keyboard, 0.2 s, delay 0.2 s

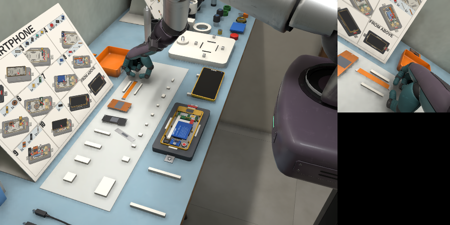R -101 661 918, -5 99 -11, -94 -1 34, 4, tips 18 33 106, 18 61 108, 7 43 74, -10 40 66, -22 39 59. Camera 674, 0 66 75, 100 -1 0

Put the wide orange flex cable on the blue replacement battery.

> f1
